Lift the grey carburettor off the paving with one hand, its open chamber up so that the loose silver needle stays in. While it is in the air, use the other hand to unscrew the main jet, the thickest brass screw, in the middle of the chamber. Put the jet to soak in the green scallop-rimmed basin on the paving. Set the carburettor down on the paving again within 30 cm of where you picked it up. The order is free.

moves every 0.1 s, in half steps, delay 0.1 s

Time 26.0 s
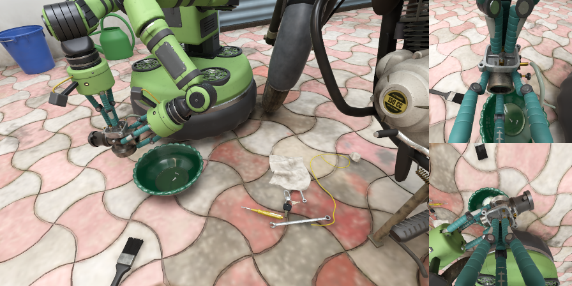C541 R430581374503600499401503485007e400534437 L439596374413549501477457587046e456518408

R501500502496354501500
R501498502496366501500
R500498500496388501500
R500500500498426501500
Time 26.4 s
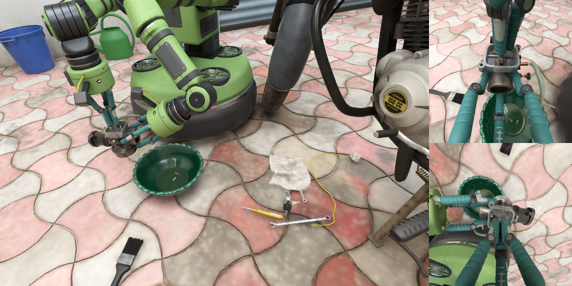C541 R430581374503600499432501427006e400533437 L439596374413549501477457587046e456518408

R500500500500466500510
R500500500502528499507
R501500502502586499500
R500498500502628499500
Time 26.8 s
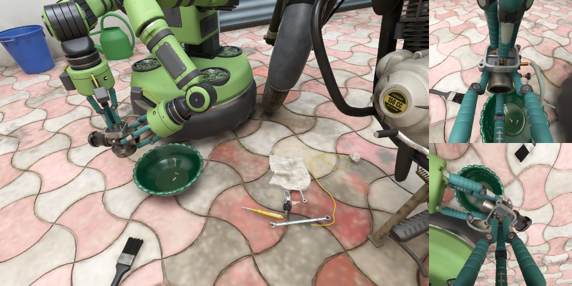C541 R430581374503600500454501411015e400532437 L439596373413549501476457587046e456518408

R500500500504646499500
R500498500504634499500
R500500500504612499500e504510500
R500500500502574499500
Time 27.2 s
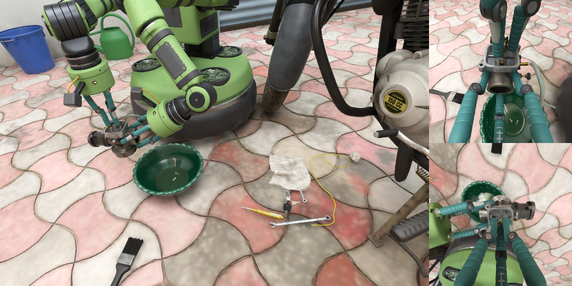C541 R430581374503600499409502459013e400533437 L439596373413549501476457587046e456518408

R500500500500534500487
R500498500498472501500
R500498500498414501500
R501500502496372501500
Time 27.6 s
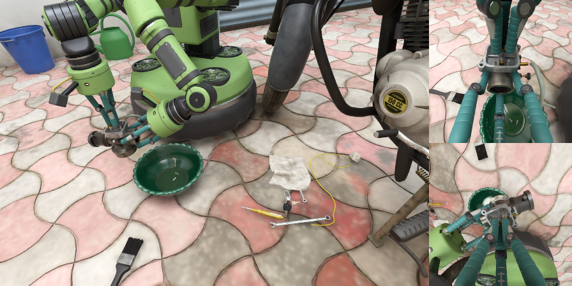C541 R430581374503600499401503485007e400534437 L439596374413549501477457587046e456518408

R501500502496354501500
R501500502496366501500
R500498500498388501500
R500498500498426501500
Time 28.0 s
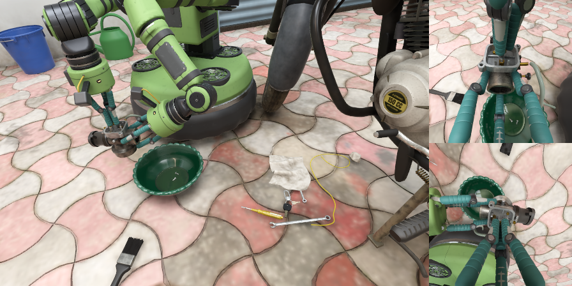C541 R430581374503600499432501427006e400533437 L439596374413549501477457587046e456518408

hold
hold
R500500500500494500500
hold
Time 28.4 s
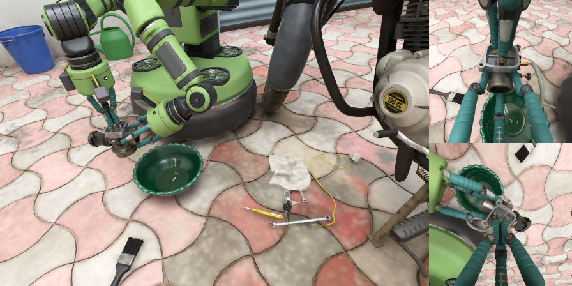C541 R430581374503600499458501409006e400532437 L439596374413549501477457587046e456518408

hold
hold
hold
R501498502502546499510
R501498502502592499507
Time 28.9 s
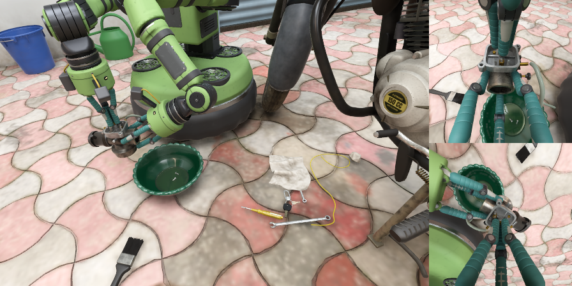C541 R430581374503600499459501409006e400532437 L439596374413549501477457587046e456518408

R501500502504632499500
R498500501504648499500e500512500
R500500500504636499500
R500500500504612499500
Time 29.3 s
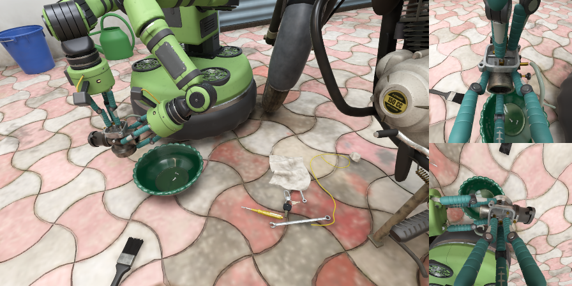C541 R430581374503600499418502442013e400533437 L439596373413549501476457587046e456518408

R500500500503574501500
R500500500501534502487
R500500500498472501500
R500498500498414501500
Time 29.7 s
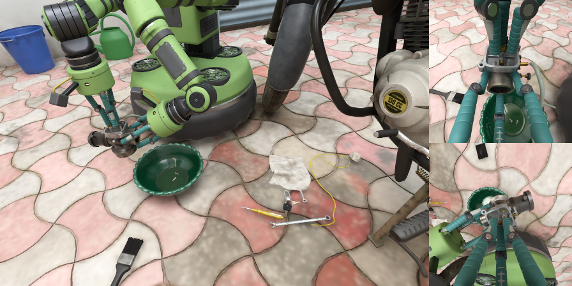C541 R430581374503600499401503487013e400534437 L439596373413549501477457587046e456518408

R500498500496372501500
R500498500496354501500
R501498502496366501500
R501500502498388501500
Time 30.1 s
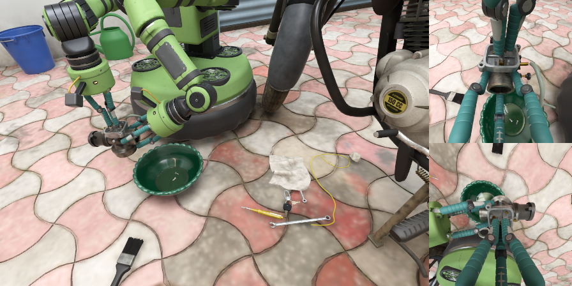C541 R430581374503600499420502441006e400533437 L439596374413549501477457587046e456518408

R501500502498426501500
R500500500500466500510
R500500500502528499507
R498500501502586499500
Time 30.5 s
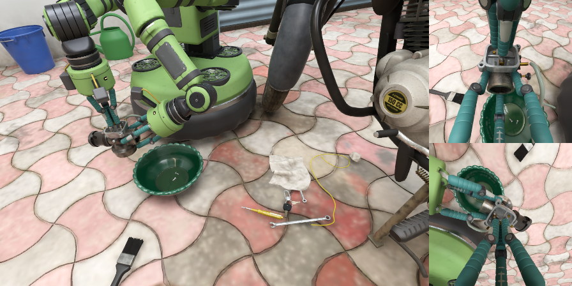C541 R430581374503600499456501410010e400532437 L439596374413549501477457587046e456518408

R500498500504628499500e503512501
R500498500504646499500
R500500500504634499500
R500500500502612499500
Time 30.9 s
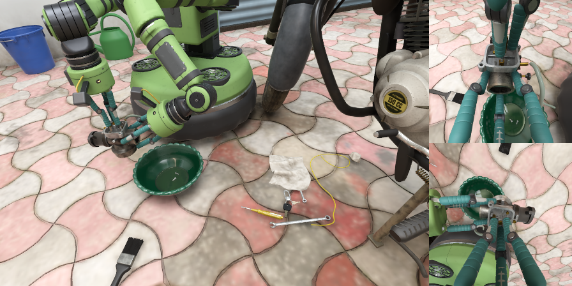C541 R430581374503600499418502443013e400533437 L439596373413549501476457587046e456518408

R500500500502574499500
R500498500500534500487
R500498500500472500500
R500498500498414501500
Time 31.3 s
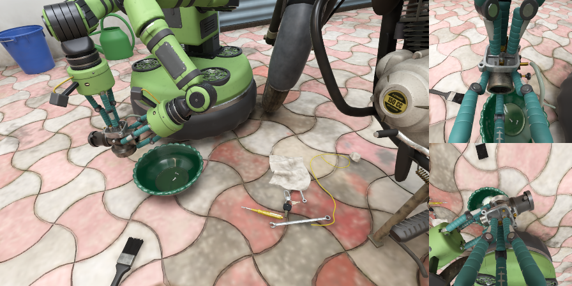C541 R430581374503600499401503487008e400534437 L439596373413549501477457587046e455518409

R501498502496372501500
R501500502496354501500
R501500502496366501500
R500500500496388501500
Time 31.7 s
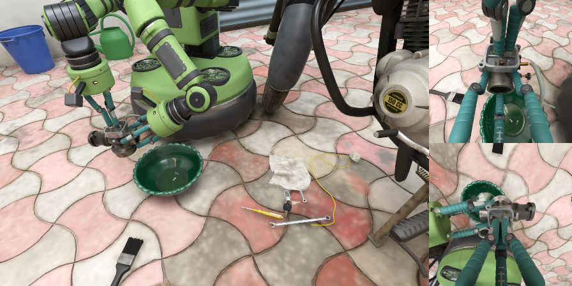C541 R430581374503600499420502441006e400533437 L439596374413548501477457587046e456518409

R500498500498426501500
R500498500500466500510
R500498500502528499507
R500498500502586499500
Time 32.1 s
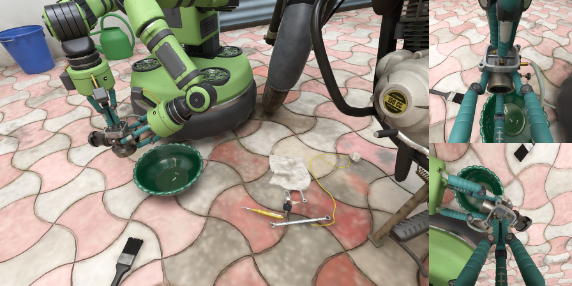C541 R430581374503600499456501410012e400532437 L439596373413549501477457587046e456518409

R500500500502628499500
R500500500504646499500
R498500501504634499500e504512499
R500500500504612499500
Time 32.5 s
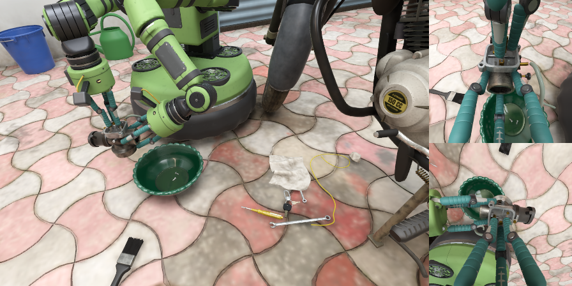C541 R430581374503600499418502443014e400533437 L439596373413549501476457587046e456518409

R501500502502574499500
R501500502500534500487
R500500500498472501500
R500498500498414501500
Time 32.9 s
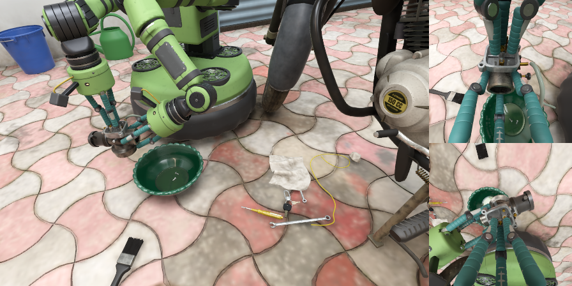C541 R430581374503600499401503487009e400534437 L439596374413549501476456587046e456518408

R500500500496372501500
R501498502496354501500
R501498502496364501500
R501498502496388501500
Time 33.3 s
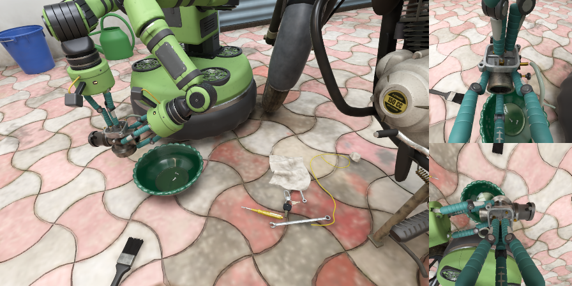C541 R430581374503600499420502441006e400533437 L439596374413549501477457587046e456518408

R500500500498426501500
R500500500500466500510
R500500500502528499507
R501500502502586499500
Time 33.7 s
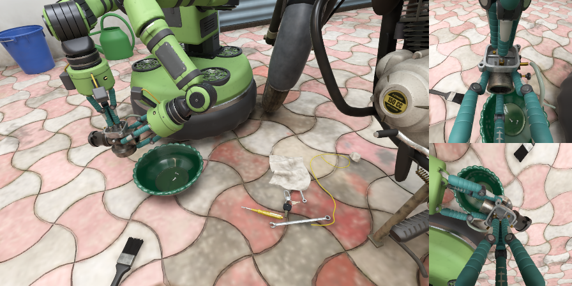C541 R430581374503600499456500410006e400532437 L439596374413549501477457587046e456518408

R500500500504628499500
R500500500504646499500
R500498500504634499500e504512500
R500498500504612499500
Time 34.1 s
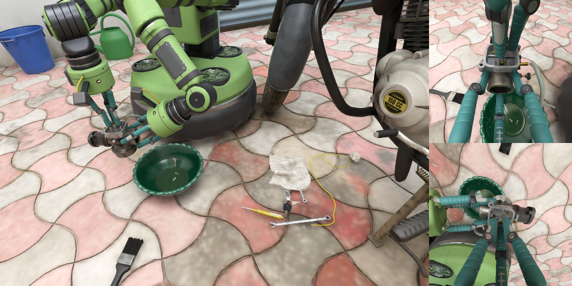C541 R430581374503600499418502442013e400533437 L439596373413549501476457587046e456518408

R500498500502574499500
R500500500500534500487
R500500500498472501500
R500500500498414501500
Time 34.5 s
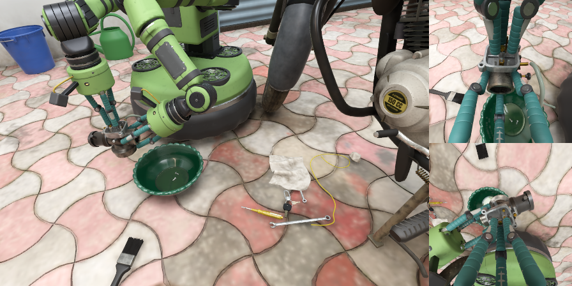C541 R430580374503600499401503487013e400534437 L439596373413549501477457587046e456518408

R500500500496372501500
R501500502496354501500
R501500502496366501500
R499498503496388501500
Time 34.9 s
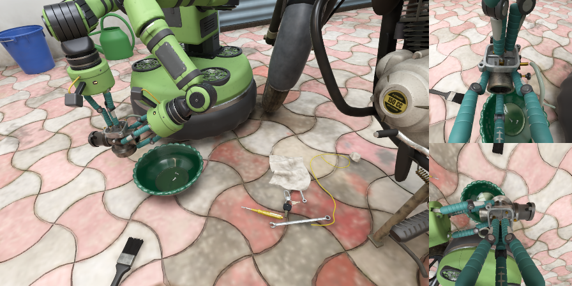C541 R430581374503600499420502440006e400533437 L439596374413549501477457587046e456518408

R500500500498426501500
R500500500500466500510
R500500500502528499507
R501500502502586499500
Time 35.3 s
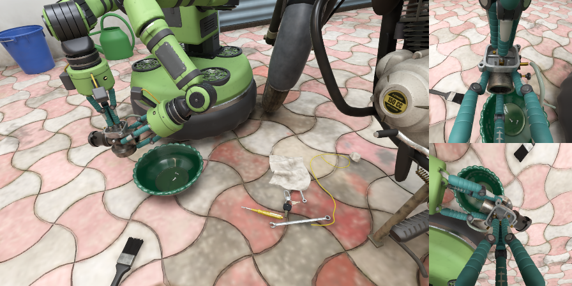C541 R430581374503600499456501410007e400532437 L439596374413549501477457587046e456518408

R500500500504628499500
R500498500504646499500
R500498500504634499500
R500498500504612499500
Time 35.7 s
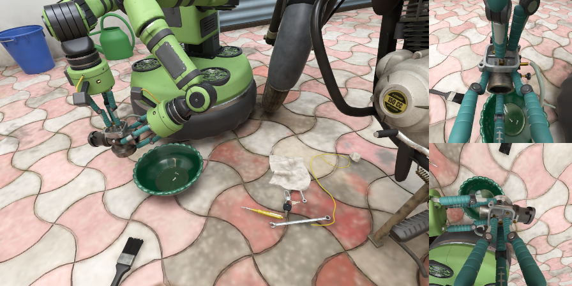C541 R430581374503600499418502442013e400533437 L439596373413549501477457587046e456518408

R500500500503574501500
R500500500501534502487
R500500500498472501500e500504500
R498498501498414501500
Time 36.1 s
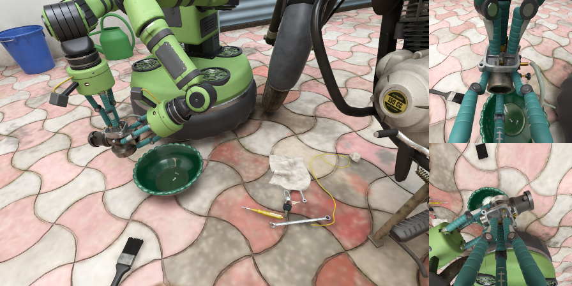C541 R430581374503600499401503487009e400533437 L439596373413549501477457587046e456518408

R501498502498372501500
R501498502496354501500
R501498502496366501500
R500500500496388500500
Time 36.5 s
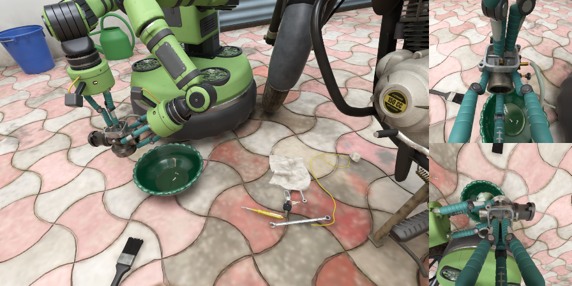C541 R430581374503600500420502441006e400533437 L439596374413549501477457587046e456518408

R500500500498426501500
hold
R500498500500482500500
hold
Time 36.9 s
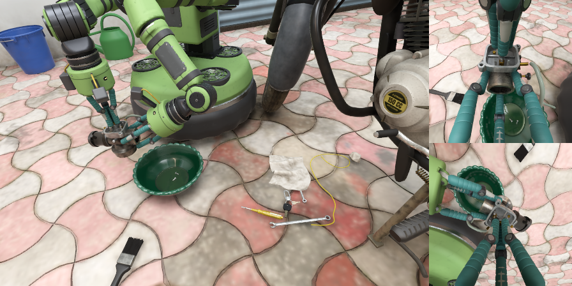C541 R430581374503600499457500410006e400532437 L439596374413549501477457587046e456518408

hold
hold
hold
R501500502502546499510
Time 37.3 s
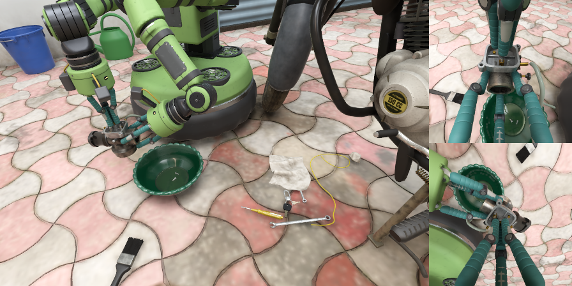C541 R430581374503600499459501409006e400532437 L439596374413549501477457587046e456518408

R501500502502592499507
R501500502504634499500e502512499
R498500501504648499500
R500500500504636499500
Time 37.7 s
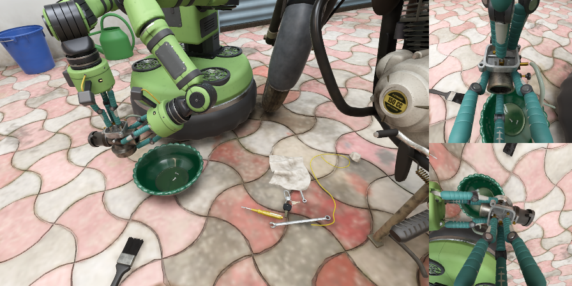C541 R430581374503600499424502435014e400532437 L439596373413549501476457587046e456518408

R500498500504612499500
R500498500502574499500
R500498500502534499487
R500500500500472500500
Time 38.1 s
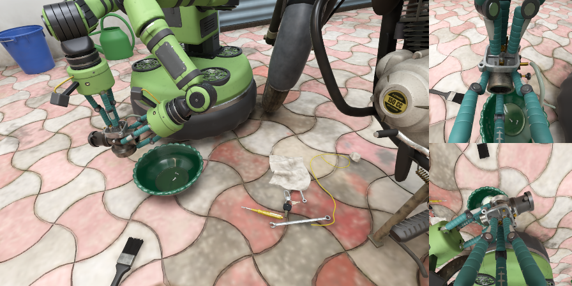C541 R430581374503600499401503485014e400534437 L439596373413549501477457587046e456518408

R500500500498414501500
R500500500496372501500
R500500500494354502500
R501500502496366501500
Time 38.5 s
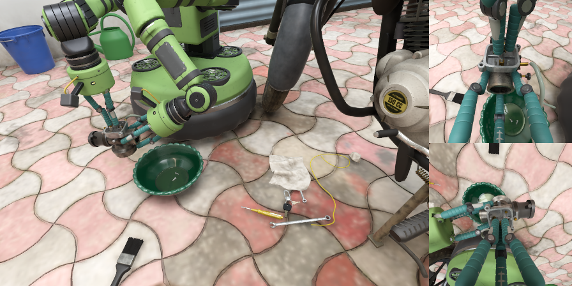C541 R430581374503600499414502449006e400533437 L439596374413549501477457587046e456518408

R501500502496388501500
R501498502498426501500
R500498500500466500510
R500498500500528500507
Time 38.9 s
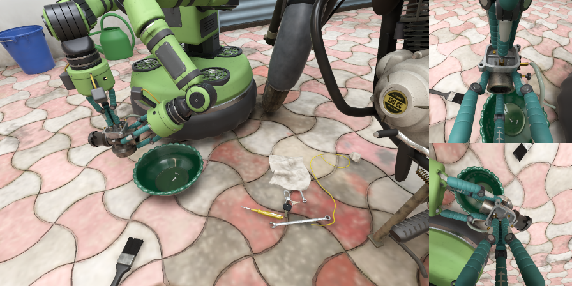C541 R430581374503600499455501411007e400532437 L439596374413549501477457587046e456518408

R500500500502586499500
R500500500504628499500e501510502
R500500500504646499500
R500500500504634499500
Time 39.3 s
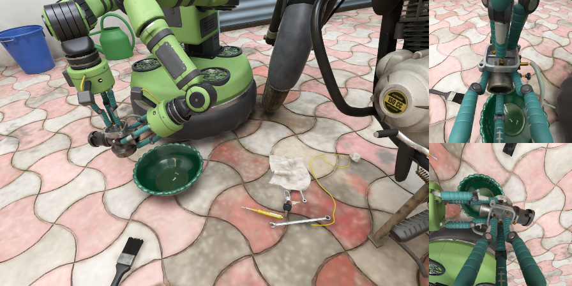C541 R430581374503600499424502435014e400532437 L439596373413549501476457587046e456518408

R500500500504612500500
R500500500502574499500
R500498500500534500487
R498498501498472501500
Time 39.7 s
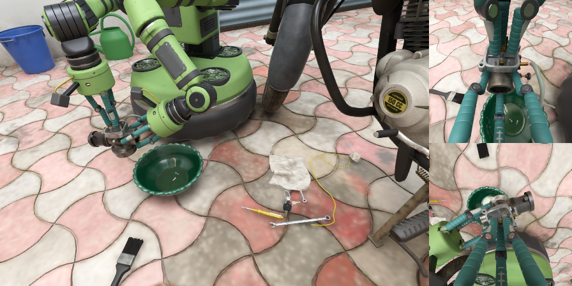C541 R430581374503600499401503485014e400533437 L439596373413549501477457587046e456518408

R498498501498414501500
R501498502496372501500
R501498502496354501500
R501500502496366501500
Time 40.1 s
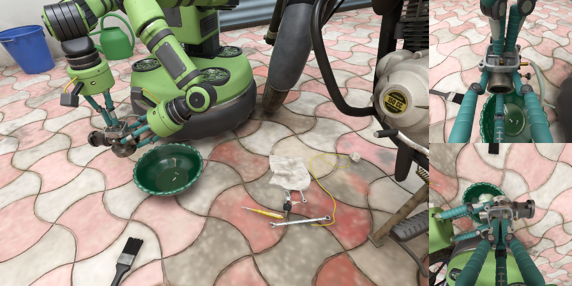C541 R430581374503600499414502449006e400533437 L439596374413549501477457587046e456518408

R500500500496388501500
R500500500498426501500
R500498500500466500510
R500498500502528499507
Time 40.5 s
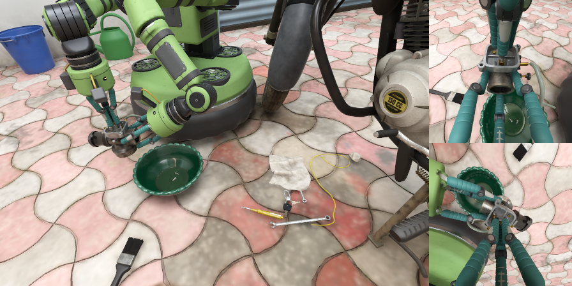C541 R430581374503600499455500411006e399532437 L439596374413549501477457587046e456518408

R500498500502586499500e503512501
R500500500504628499500
R500500500504646499500
R500500500504634499500
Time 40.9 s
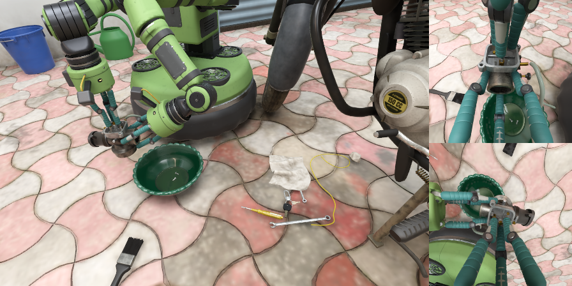C541 R430581374503600499424502435014e400533437 L439596373413549501476457587046e456518408

R500500500504612500500
R500500500502574499500
R501500502500534500487
R500500500498472501500
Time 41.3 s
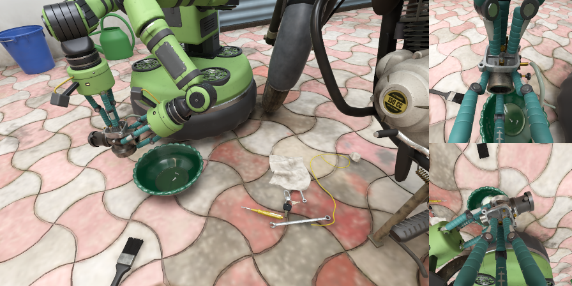C541 R430581374503600499401503485014e401534437 L439596373413549501477456587046e456518408

R500498500498414501500
R500500500496372501500
R501498502496354501500
R501498502496366501500
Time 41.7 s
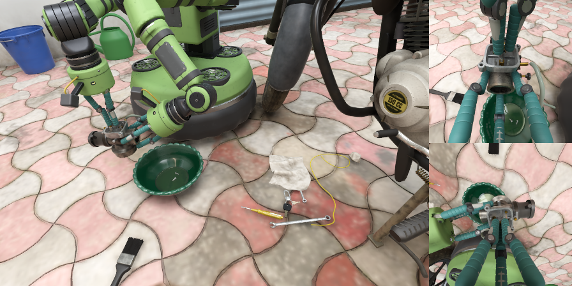C541 R430581374503600499414502449006e400533437 L439596374413549501477457587046e456518408

R501498502496388501500
R500500500498426501500
R500500500500466500510
R500500500502528499507
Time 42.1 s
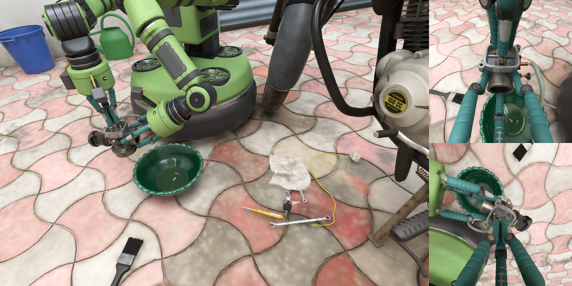C541 R430581374503600499455500411006e400532437 L439596374413549501477457587046e456518408

R500498500502586499500
R500498500504628499500
R500500500504646499500
R500500500504634499500e503512501
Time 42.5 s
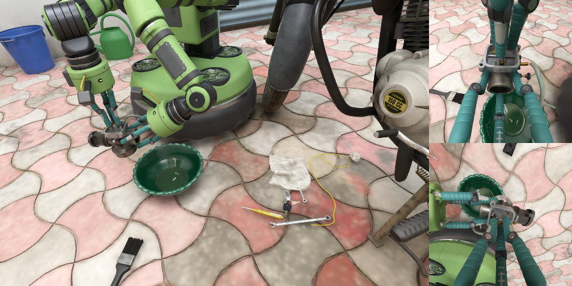C541 R430580374503600499424502435014e400532437 L439596373413549501476457587046e456518408

R500500500504612499500
R501500502502574499500
R498498501500534500487
R500498500498472501500
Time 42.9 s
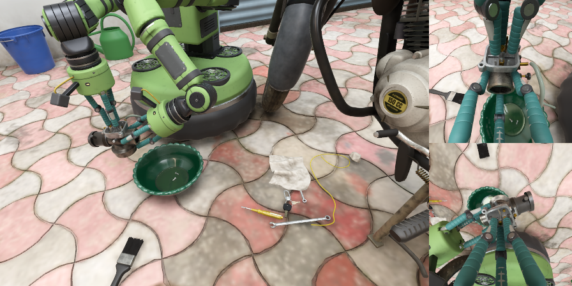C541 R430581374503600499401503485014e400534437 L439596373413549501476457587046e456518408

R500500500498414501500
R501500502496372501500
R501500502496354501500
R501498502496364501500
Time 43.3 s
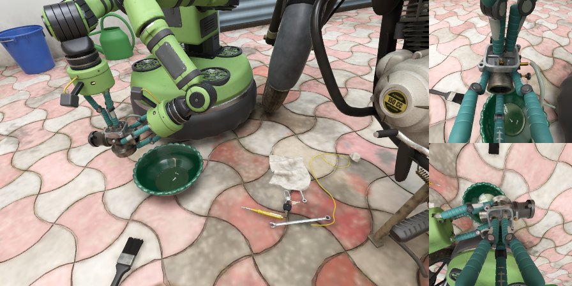C541 R430581374503600499414502449006e400533437 L439596374413549501477457587046e456518408

R500498500496388501500
R500500500498426501500
R500500500500466500510
R500500500502528499507
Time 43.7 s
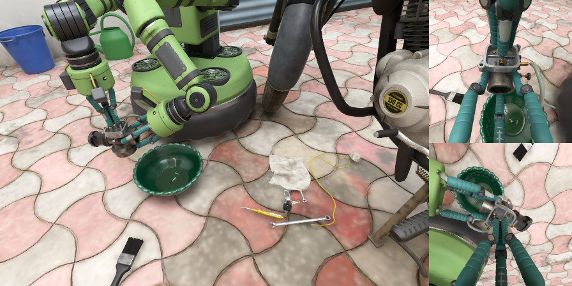C541 R430581374503600499455501411006e400532437 L439596374413549501477457587046e456518408

R500498500502586499500
R500498500502628499500
R500500500504646500500e503510503
R500500500504634499500
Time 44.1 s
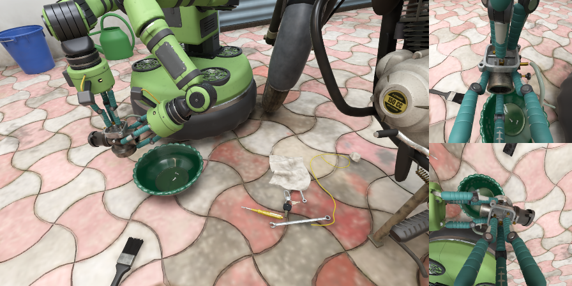C541 R430580374503600499424502435014e400532437 L439596373413549501476457587046e456518408

R501500502504612499500
R500500500502574499500
R498498501500534500487
R500498500498472501500
